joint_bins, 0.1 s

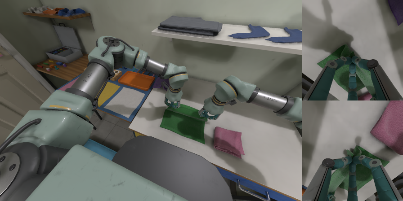R joints 86 33 -92 106 -135 101 43, 515 -138 834, 16 0 -99, -99 2 -16, 3, tips 0 -10 144, 8 4 143, -8 4 143. L joints 100 19 -113 98 -116 80 56, 523 61 832, 16 0 -99, 99 -3 16, 4, tips 0 6 146, 4 -8 146, -13 -7 144. Torso joints 288. Base. Head 22 48. Camera 100 29 1321, 62 25 -75, 37 -93 0

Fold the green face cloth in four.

127 130 127 139 121 128 137 9 128 128 128 128 128 128 128 128 128 128 129 126 140 118 128 141 24 128 128 128 128 128 128 128 128 128 128 128 128 128 128 128
